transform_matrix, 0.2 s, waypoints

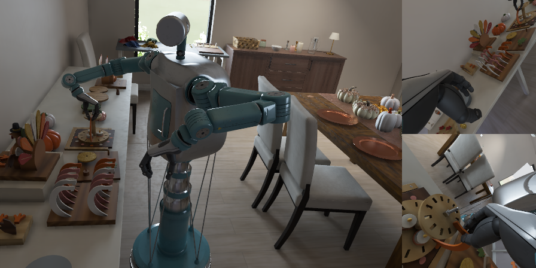R 332 -422 164, 7 27 -96, -93 35 3, 1, tips 15 38 125, 24 54 126, 6 55 126. L 320 450 343, 0 0 -100, -82 58 0, 42, tips 15 -18 124, 24 -76 126, 7 -75 125. Base. Camera 681 1223 907, -49 -76 -43, -86 49 11
right matrix: -0.349 -0.935 0.068 0.332 -0.895 0.354 0.271 -0.422 -0.277 0.034 -0.960 0.164; gripper: 0.001; thumb: 0.015 0.038 0.125; index: 0.024 0.054 0.126; middle: 0.006 0.055 0.126
left matrix: -0.575 -0.818 0.003 0.320 -0.818 0.575 -0.004 0.450 0.001 -0.005 -1.000 0.343; gripper: 0.042; thumb: 0.015 -0.018 0.124; index: 0.024 -0.076 0.126; middle: 0.007 -0.075 0.125
base: 0.000 0.000 0.000

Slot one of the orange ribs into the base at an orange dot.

right matrix: -0.349 -0.935 0.068 0.333 -0.895 0.354 0.271 -0.422 -0.277 0.034 -0.960 0.165; gripper: 0.003; thumb: 0.015 0.037 0.125; index: 0.024 0.056 0.126; middle: 0.006 0.056 0.126
left gripper: 0.043; thumb: 0.015 -0.017 0.124
